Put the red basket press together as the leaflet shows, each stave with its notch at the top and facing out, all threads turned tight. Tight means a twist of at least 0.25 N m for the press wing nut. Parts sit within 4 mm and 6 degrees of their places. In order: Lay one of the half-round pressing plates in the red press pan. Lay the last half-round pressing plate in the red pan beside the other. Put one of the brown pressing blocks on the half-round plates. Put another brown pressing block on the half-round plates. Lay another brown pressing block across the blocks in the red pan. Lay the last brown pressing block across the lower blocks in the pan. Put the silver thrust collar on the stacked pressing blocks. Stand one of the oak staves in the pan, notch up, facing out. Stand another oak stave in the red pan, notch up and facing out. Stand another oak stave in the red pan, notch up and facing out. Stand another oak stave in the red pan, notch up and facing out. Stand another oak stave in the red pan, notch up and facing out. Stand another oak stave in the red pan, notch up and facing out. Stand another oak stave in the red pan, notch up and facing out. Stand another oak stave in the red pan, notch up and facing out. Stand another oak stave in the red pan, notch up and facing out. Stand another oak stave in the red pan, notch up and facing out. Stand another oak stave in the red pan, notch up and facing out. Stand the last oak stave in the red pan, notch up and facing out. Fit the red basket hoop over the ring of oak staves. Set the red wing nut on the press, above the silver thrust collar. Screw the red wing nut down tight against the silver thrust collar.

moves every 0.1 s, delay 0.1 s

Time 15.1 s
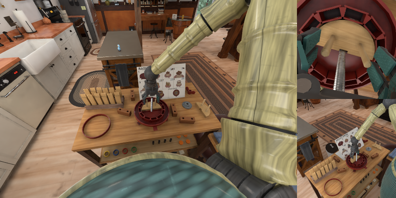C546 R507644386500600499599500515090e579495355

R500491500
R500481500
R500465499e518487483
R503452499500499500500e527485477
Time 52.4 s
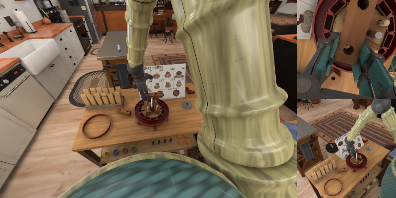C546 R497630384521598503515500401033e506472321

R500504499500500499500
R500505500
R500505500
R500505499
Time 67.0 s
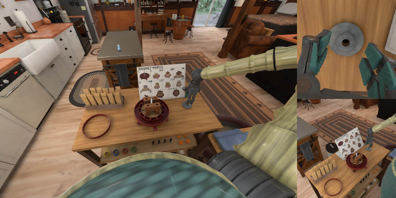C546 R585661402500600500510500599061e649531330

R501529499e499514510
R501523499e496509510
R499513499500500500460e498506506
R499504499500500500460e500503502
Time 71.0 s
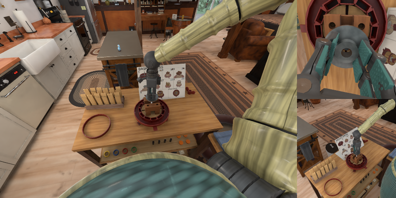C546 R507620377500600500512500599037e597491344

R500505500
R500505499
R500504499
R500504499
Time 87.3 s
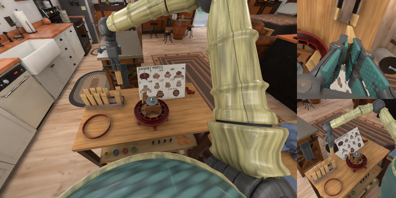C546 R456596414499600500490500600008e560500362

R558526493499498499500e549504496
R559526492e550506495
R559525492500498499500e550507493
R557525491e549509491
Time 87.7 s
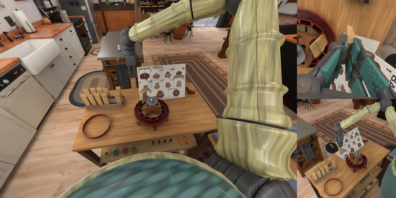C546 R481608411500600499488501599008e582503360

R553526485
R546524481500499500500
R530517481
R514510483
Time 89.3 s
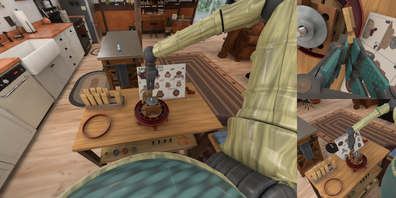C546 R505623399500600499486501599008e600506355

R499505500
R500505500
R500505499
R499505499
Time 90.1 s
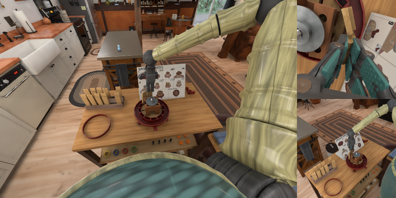C546 R505628399500600499486501599008e599508357

R500505500
R499505500
R499505500
R500505500
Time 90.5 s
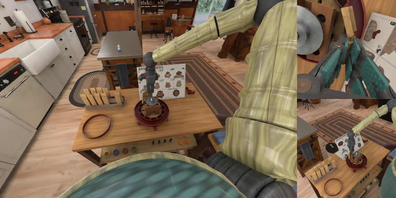C546 R505631399500600499486501599008e598509358

R500505500
R500500500
hold
hold
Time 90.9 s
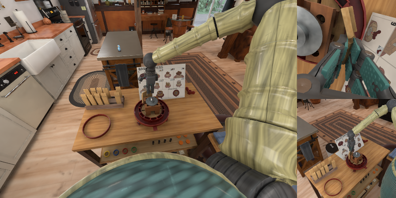C546 R505631399500600499486501599008e598509358

hold
hold
hold
R499500500500500500514
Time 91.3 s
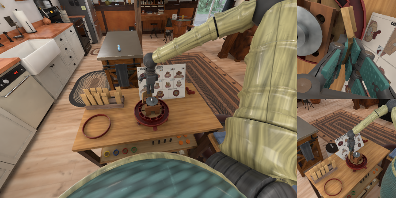C546 R505631399500600499486501599008e598509358

hold
hold
R500499499
R500496499
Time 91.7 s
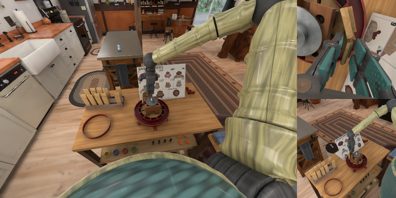C546 R505631399500600499486501599022e598509358

R500489500
R495479500
R484466500e494487494
R470463500500500499508e482485498
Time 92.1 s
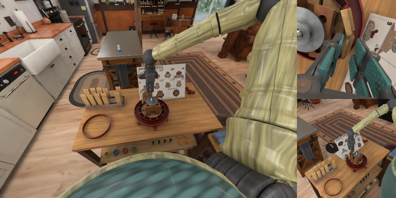C546 R502622399500600499486501599022e597505356

R453477501500501499500e462488507
R440497502500502500500e446495515
R436510503500502500500e440502519
R436515503500502501500e439506518
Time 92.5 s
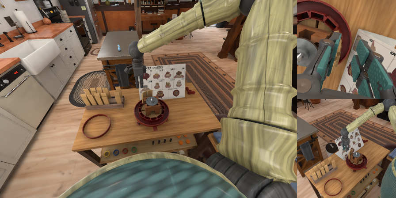C546 R480618400501600499488501599030e577503361

R437516502500502501500e440509516
R438517501500502501500e442512514
R439516502501502501500e444513511
R447515502501502501500e451514508
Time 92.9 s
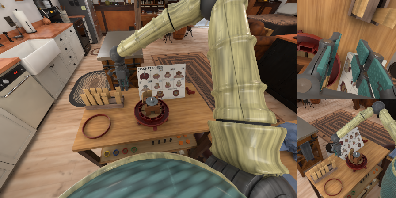C546 R450625402501600499491501600030e551507367

R462510501e466511505
R478506500
R490503500
hold
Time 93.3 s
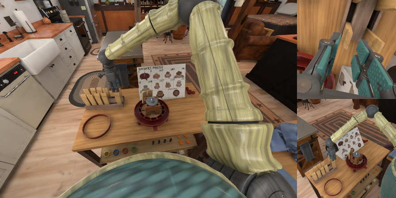C546 R441628402500600499492501600030e540511369

hold
hold
R500507500500501501500
R500516501
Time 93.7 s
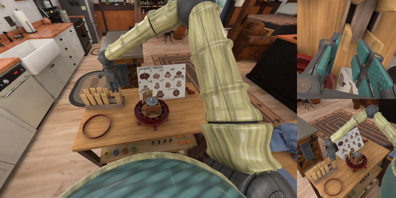C546 R441629402500600499493501600030e540511369

R500525501
R500526501
R500520500e497510505
R500512499501501500470e499507504
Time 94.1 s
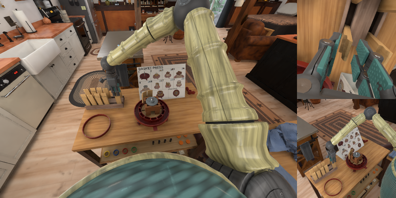C546 R442639403500600499493501600030e538516371

Re500503502
R500501500
hold
hold
hold
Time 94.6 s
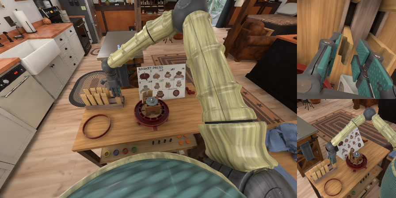C546 R442641403499600500494500600028e537517372

hold
hold
R500499499
R500492499
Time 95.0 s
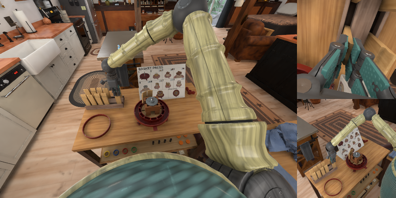C546 R442640402499600500494500600008e537517372

R500481500
R500464500
R501452499500501500500
R506459497500511500500e513477487
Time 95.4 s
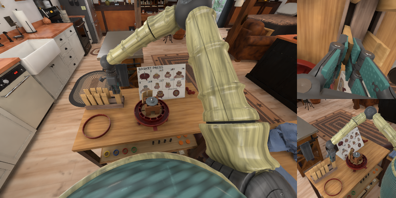C546 R442630403499600500494500600008e541509368

R512473495499523500500
R516487494499532500500
R518494494500538500500
R519497492500540499500e499476482
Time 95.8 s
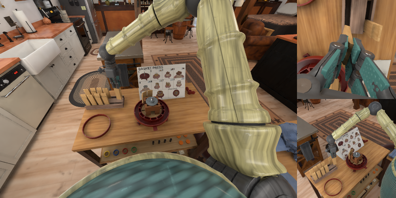C546 R448619400499600500538500592008e544499361

R519497492499540499500e499478482
R519499493499540500500e497478481
R520499493500541500500e495477479
R520498492500540499500e493477478
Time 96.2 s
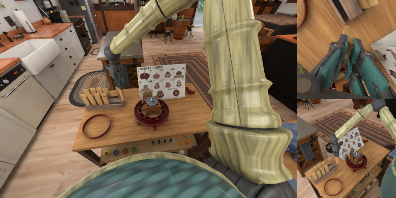C546 R457618397499600500585501553008e543489353

R520498491500540499500e492478478
R520499492500540500500e491479478
R520500493499540500500
R521500492499539500500
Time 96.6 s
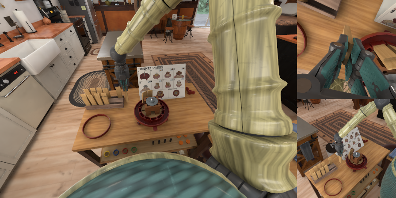C546 R465618393499600500600501496008e539480343

R524501490500535500500
R534503486500521499500
R543504484e523489489
R537504487e526493494
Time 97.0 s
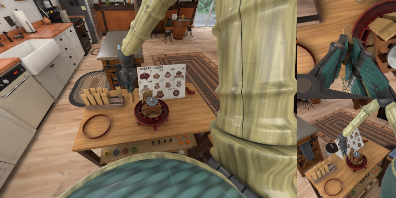C546 R477619389500600500593500463008e542473335

R524503491e516496496
R510502495e505498498
Re501499499
R499499500500500500500
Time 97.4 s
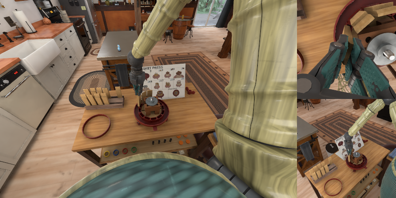C546 R486621385500600499593500463008e546472334

hold
hold
hold
R500501499
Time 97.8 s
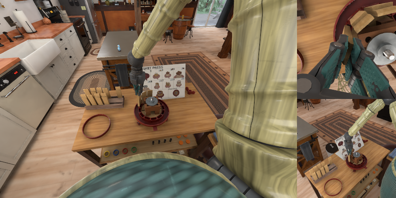C546 R486620385500600499593500463008e546472334

R503502499
R504503499500499499500
R504503499
R502504499
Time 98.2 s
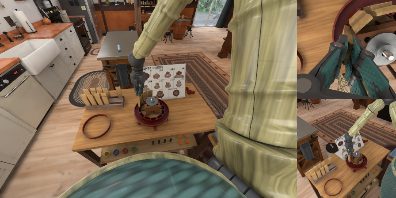C546 R487622385500600499593499464008e545472334

R500504500501500500500
R500505500
R500505500
R500505500
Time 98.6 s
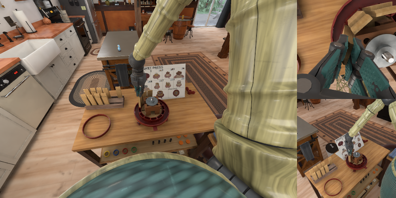C546 R488624385501600500593500464008e544472335

R500506500
R500506499
R499505499
R499505500
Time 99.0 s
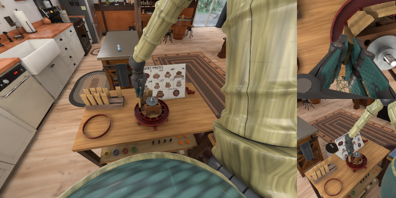C546 R488626385500600500593500464008e542473336

R500505500
R500505500
R500505500
R500506499
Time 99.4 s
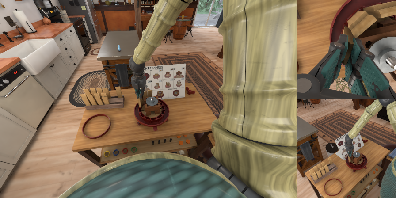C546 R488629385500600500593500464008e541475337

R499506499
R499505500
R500505500
R500506500
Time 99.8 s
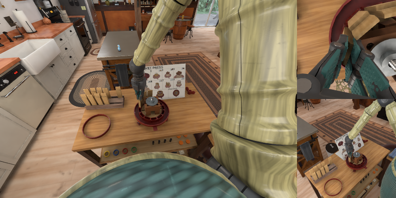C546 R488631385501600500593499464008e540475338

R500500500
hold
hold
hold
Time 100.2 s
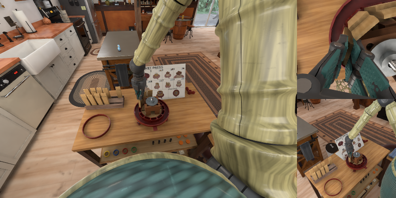C546 R488631385501600500593499464008e540475338

hold
hold
R499500500500500500514
hold
